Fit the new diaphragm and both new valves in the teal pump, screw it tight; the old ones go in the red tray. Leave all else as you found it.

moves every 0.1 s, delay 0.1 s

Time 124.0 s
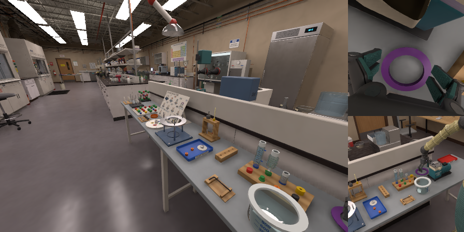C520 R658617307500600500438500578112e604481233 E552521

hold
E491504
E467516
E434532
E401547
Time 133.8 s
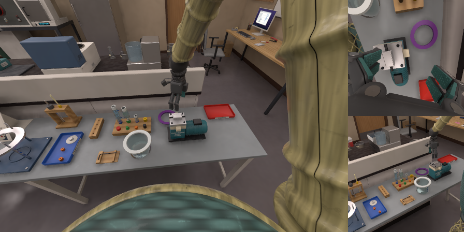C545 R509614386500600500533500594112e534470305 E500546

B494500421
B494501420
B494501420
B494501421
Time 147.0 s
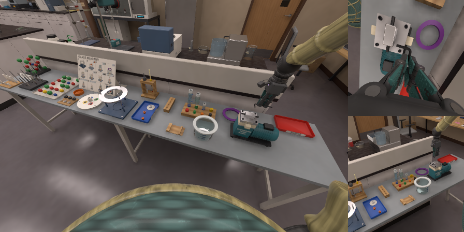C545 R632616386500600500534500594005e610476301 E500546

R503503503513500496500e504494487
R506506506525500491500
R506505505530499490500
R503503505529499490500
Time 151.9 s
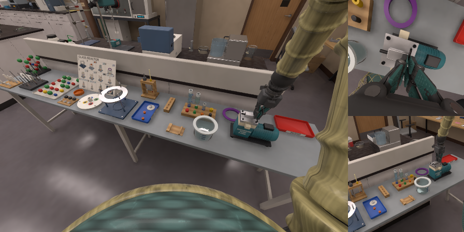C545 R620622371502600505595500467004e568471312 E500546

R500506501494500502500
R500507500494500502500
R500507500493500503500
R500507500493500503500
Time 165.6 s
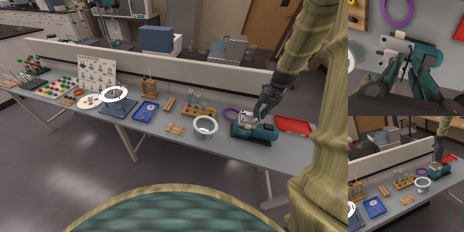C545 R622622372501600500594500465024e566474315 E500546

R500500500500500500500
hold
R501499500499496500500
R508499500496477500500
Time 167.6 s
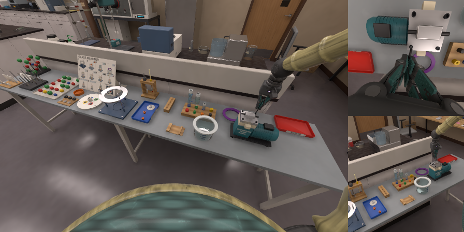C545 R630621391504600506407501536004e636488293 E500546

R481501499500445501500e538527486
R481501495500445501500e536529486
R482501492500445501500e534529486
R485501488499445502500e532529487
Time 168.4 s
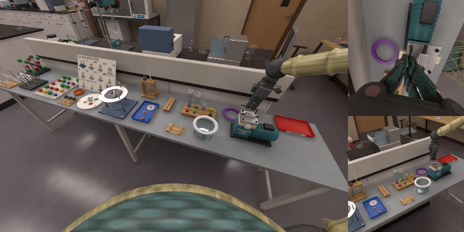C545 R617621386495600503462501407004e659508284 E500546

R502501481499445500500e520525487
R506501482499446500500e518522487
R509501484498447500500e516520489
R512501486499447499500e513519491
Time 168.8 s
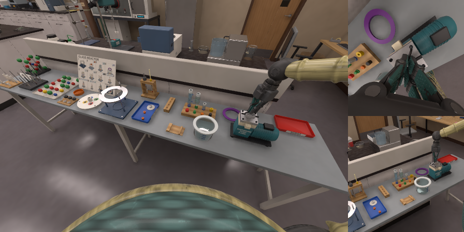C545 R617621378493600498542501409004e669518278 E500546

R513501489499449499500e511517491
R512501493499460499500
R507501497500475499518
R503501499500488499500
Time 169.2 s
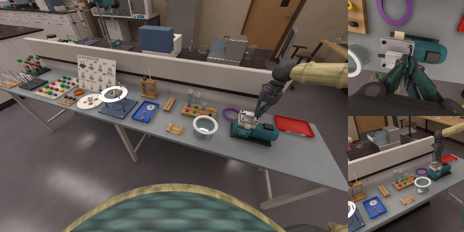C545 R622621373496600494592501460004e674526274 E500546

hold
hold
R499499499500500499500
R499495499
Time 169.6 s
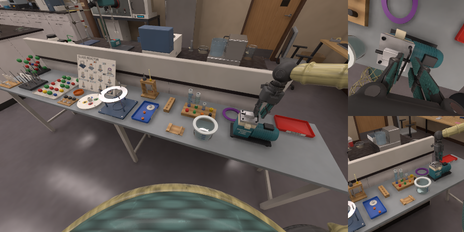C545 R623621373498600493595500470024e674526273 E500546

R499491500
R498490499503509499500
R496492498506521498500e503497488
R497496498505535497500e500494492
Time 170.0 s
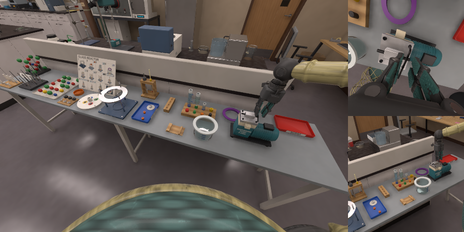C545 R623618372499600495594500465024e674525271 E500546

R498499499502546498500e496489498
R499500500500551500500
R499499500500553500500
R500499500500553500500e491483502
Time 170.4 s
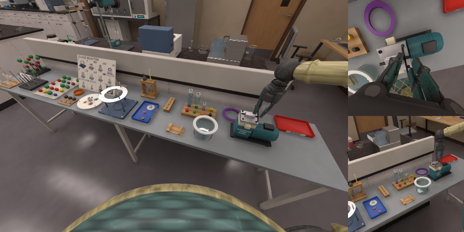C545 R622618372500600500555500417024e673521270 E500546

R499499500500553500500
R499500500500552500500e489481503
R499499500500552499500e488480503
R499499499500553499500
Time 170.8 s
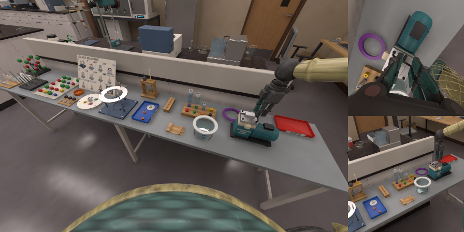C545 R622618372500600500479500402024e668513271 E500546

R499499500500555500500e482476505
R499499500501555500500
R500500500500555500500e479474506
R500499500500555500500e477474508
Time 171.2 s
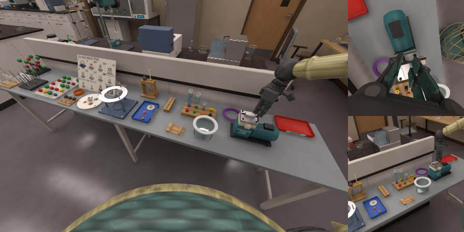C545 R622617372500600500410500457024e658499274 E500546

R499499500500555500500e474473509
R499499500500555500500
R499499500500555500500e467472511
R499499500500555499500e466474512
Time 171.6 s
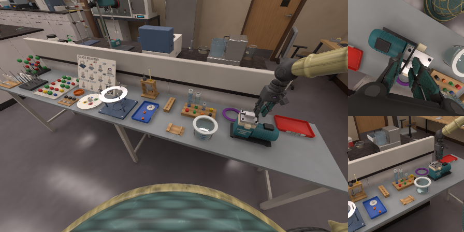C545 R622618372500600500404500528024e648490277 E500546

R500499499500555499500
R500499500500555500500e461475515
R499499500501555500500
R499500500500555500500e458480517
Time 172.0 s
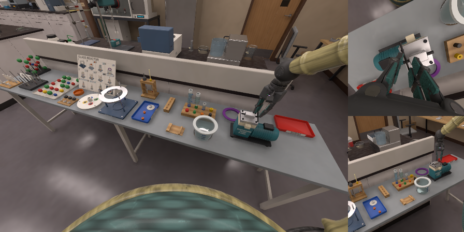C545 R622617372500600500456500590024e633479283 E500546

R499500500500555500500
R500499500500555500500e458485517
R500499499500555500500
R499500499500555500500e458491518
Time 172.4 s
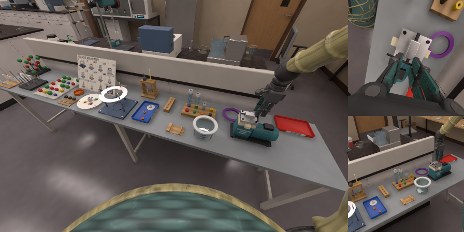C545 R622618372500600500537500593024e614471291 E500546

R499500500500555499500
R500499500500554499500e457495518
R499499500500554500500
R499499500500551500500
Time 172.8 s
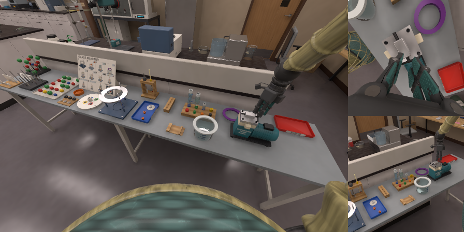C545 R622618372500600500593500536024e595468299 E500546

R500500500500542500500e448504524
R500500500500531499500e447507524
R499500500500520499500e458508519
R499499500500511500500e474506512
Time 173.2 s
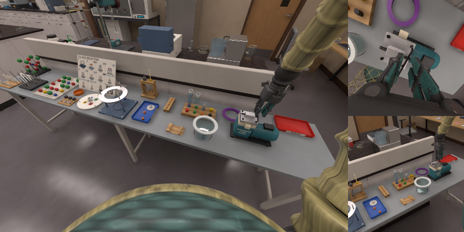C545 R622618372500600500596500473024e575470308 E500546

hold
hold
hold
hold
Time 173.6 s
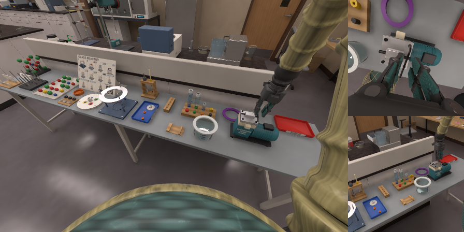C545 R622618372500600500593500463024e568471312 E500546

R499504500500502500500e495503504
R499507500500504500500e491506509
R499509500e491507510
R499507500e493506508
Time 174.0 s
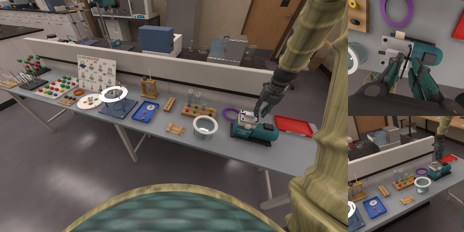C545 R622619372500600500592500461024e566473314 E500546

R499505500e496504505
R499503500501500500476e499502502
Re501500500
R500500499500500500500
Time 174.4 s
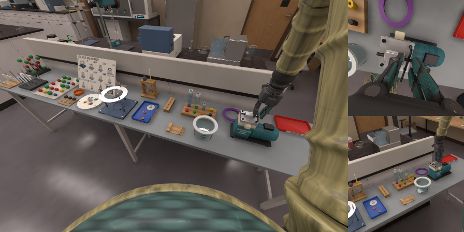C545 R622622372500600500592500460020e564474316 E500546

hold
R501499499499496500500
R508498499496477500500
R515498500493456501500
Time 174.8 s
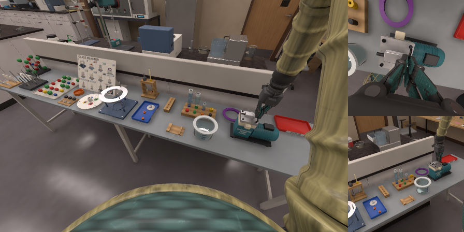C545 R622622372500600500593500462004e565474316 E500546

R518499501495446501500e542497490
R518500504499445500500e546495484
R517500507501445500500e545496483
R514500511500444500500e542499485
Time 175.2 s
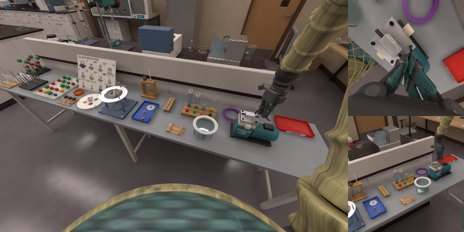C545 R629621373502600493594500534004e580474312 E500546

R512500513500444499500e542501485
R509501515501445500500
R506501517501445501500
R502501518501445501500
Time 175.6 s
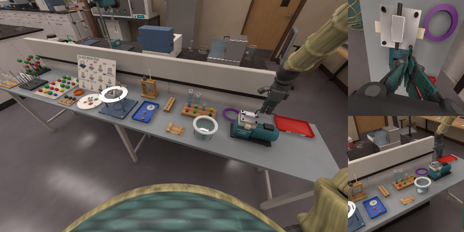C545 R635621378507600496537501593004e599474306 E500546

R498501518501445500500e545511483
R494500517501445500500
R491501515501445501500
R488501514501445501500e545519484
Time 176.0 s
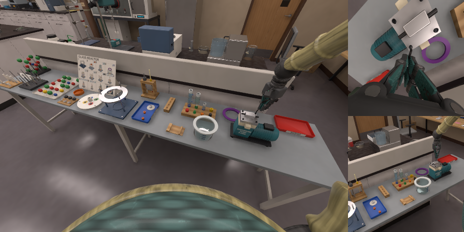C545 R635621386507600502456501590004e617479300 E500546

R485501511500445501500e545522485
R483501508500445501500e543524485
R482501504500445501500e541526485
R481500500501445501500e539527485
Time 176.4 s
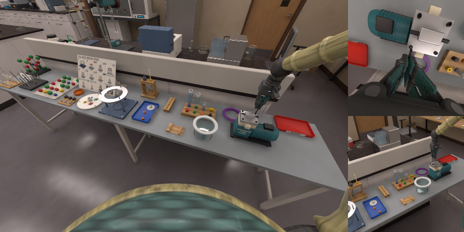C545 R629621391503600506404501528004e635487294 E500546

R481500496500445501500e538528486
R482501493500445501500
R484501489499445502500
R487500486499444502500e531530486
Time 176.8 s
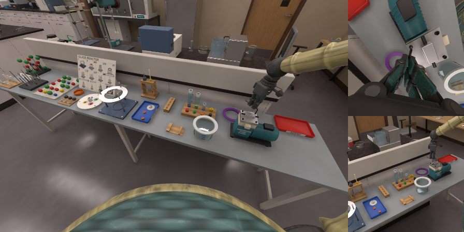C545 R620621389497600506420501439004e653501287 E500546

R490500484499445501500e530530485
R493501482500445501500
R497500481499445501500
R501500481499445500500e520525487
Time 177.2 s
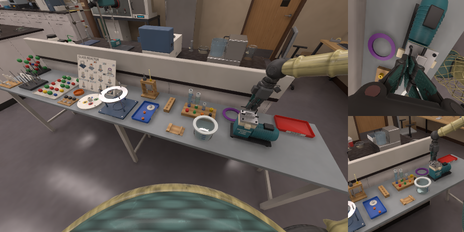C545 R617621384494600502481501402004e661510282 E500546

R505501483499445500500e519524488
R508500484499446500500e516522489
R511500487499447500500e514520490
R513501489499449499500e511517491
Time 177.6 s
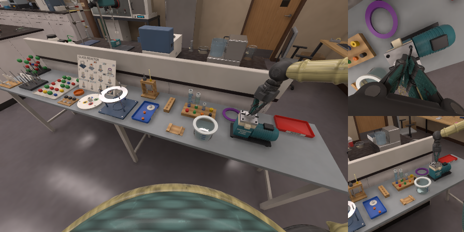C545 R618621376494600497559501420004e670520276 E500546

R511501493499460499500e508512494
R507501496499475499518
R503501499499488499500
hold
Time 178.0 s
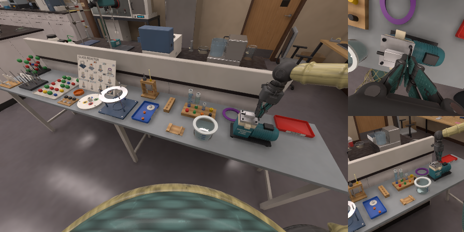C545 R623621373497600494594501467008e674526273 E500546

R499499500
R499498499500500500500
R500495499
R500491499500501500500
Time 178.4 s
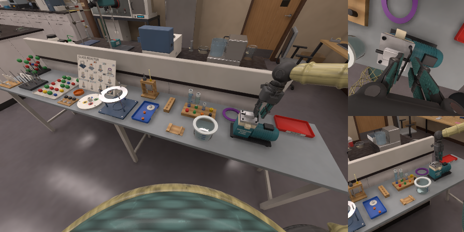C545 R623621373498600493595500470024e674526273 E500546

R497490499503510499500
R495492499506521497500
R497496498505534497500e499493492
R498498499502546499500e496490497
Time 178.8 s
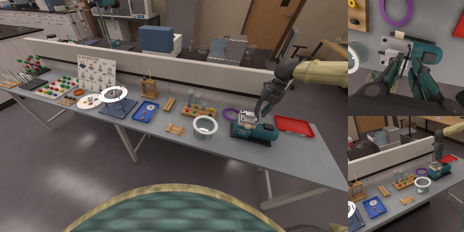C545 R623618372499600498590500456024e674524270 E500546

R500500500501552500500
R499499501500552500500e491483503
R499499499500552500500
R499500500500553500500e489482503
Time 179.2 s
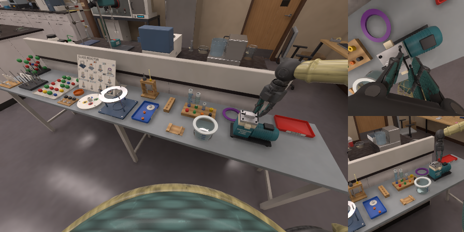C545 R622617372500600500538500407024e671518270 E500546

R499499500500554500500e488481504
R500500500500554500500
R499499500500555500500e483476505
R499499499500555500500e482476506
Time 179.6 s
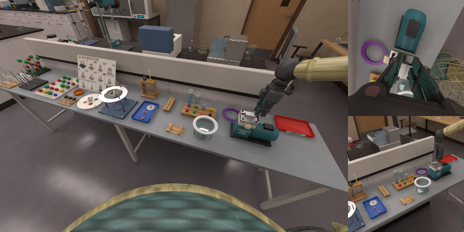C545 R622618372500600500450500413024e664507272 E500546

R499499500500555500500e479474507
R499499500500556500500e476473508
R499500500500555500500
R500499499500555500500e472472510
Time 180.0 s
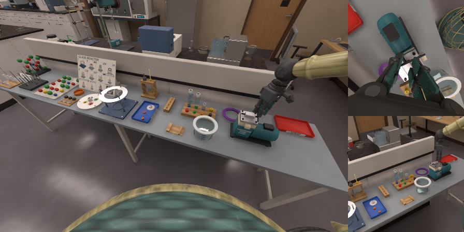C545 R622617372500600500405500469024e657498274 E500546

R500499499500555500500
R499499500500555500500e466473512
R499499500500555500500
R499499500500555500500e462475514
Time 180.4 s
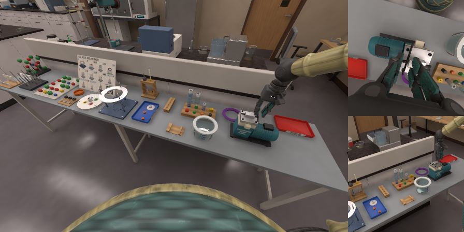C545 R622617372500600500413500549024e643486279 E500546

R499499500500555500500
R500500499500555500500e459479517
R500500500500555500500
R499499500500555500500e458484517
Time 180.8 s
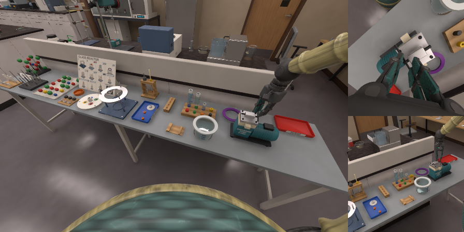C545 R622617372500600500477500597024e626476286 E500546

R499499500500555500500
R500499499500555500500
R500499500500555500500e457492518
R499499500500555500500
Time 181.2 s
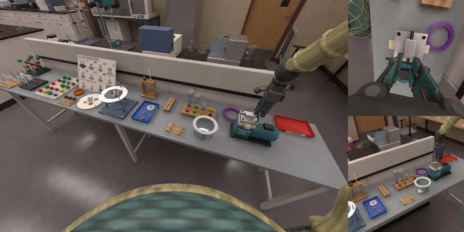C545 R622617372500600500557500582024e606469294 E500546

R500500500500555500500e458497519
R500500500500554500500
R499500500500550500500
R499500499500541500500e447506524
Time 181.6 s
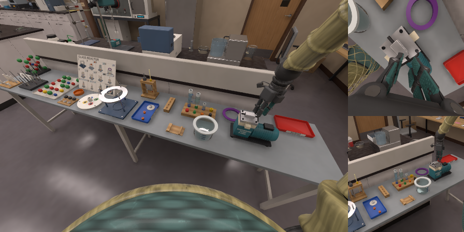C545 R622617372500600500599500514024e588468302 E500546

R499499500500530500500e447508524
R499499501500519499500e459509519
R500500500500510499500e476506512
hold
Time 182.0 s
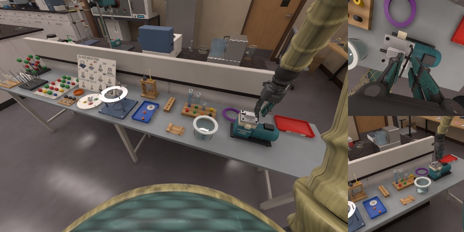C545 R622617372500600500594500465024e567471312 E500546

R500500499
hold
hold
hold
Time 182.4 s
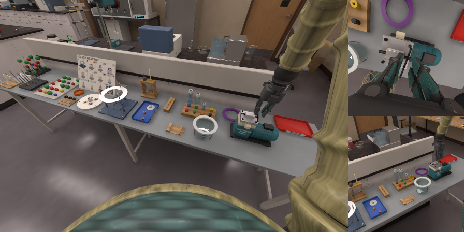C545 R622618372500600500593500463024e566472312 E500546

hold
R499503500500502501500e495504505
R499507500500504501500e491508509
R499508501500503500500e491508510
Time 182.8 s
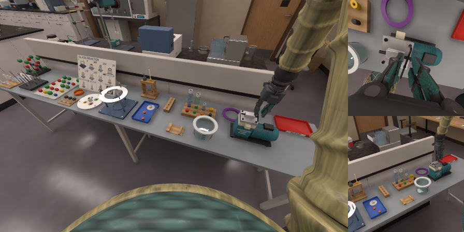C545 R622618372499600500592501461024e565472313 E500546

R499507501e493506508
R499505499
R500503499500500500476
R500501500
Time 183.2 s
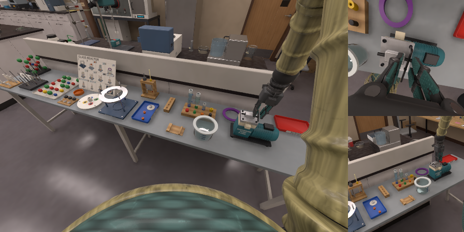C545 R622621372500600500592500460024e562475316 E500546

hold
hold
R501499500499497500500
R508499500496477501500
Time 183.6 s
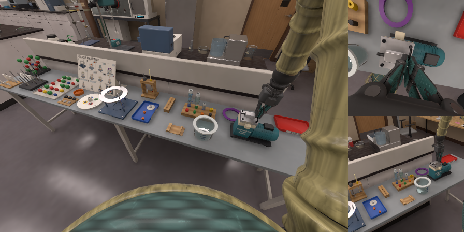C545 R622621372500600500592500460004e563475317 E500546

R515498500493456501500
R519499501495446501500e541496490
R518500504499444500500e546494484
R517501507501445500500e545495483
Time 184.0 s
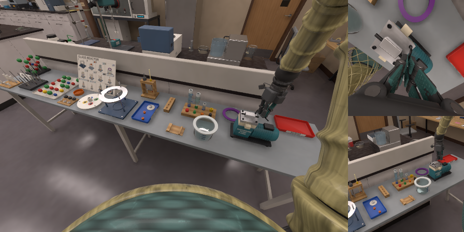C545 R629621373502600493594501533004e579474313 E500546

R515501510501445500500e543498484
R512501513501444500500e544500484
R509501515501444500500e544502484
R506501517501445500500e544505485
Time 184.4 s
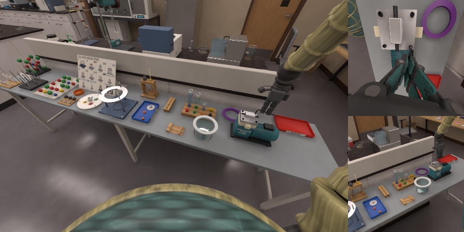C545 R634621377506600496548501588004e592474308 E500546

R502501518501445500500e545508484
R498501518501445501500
R495501518501445501500
R491501516501444501500
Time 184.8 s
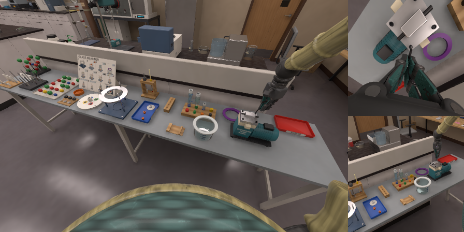C545 R635621385507600501468501595004e611477302 E500546

R488501514501444501500e546518484
R485501511501445501500e546521484
R483501508501445501500e544523484
R482501504500445501500e542525485
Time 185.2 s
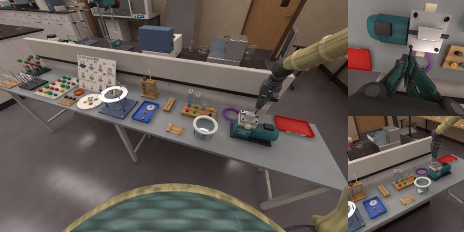C545 R629621391503600506405501530004e633486295 E500546

R481501501500444501500e541527485
R481501497500444501500e538528486
R483501494500448501500e533526487
R488500494500461501500e524520490
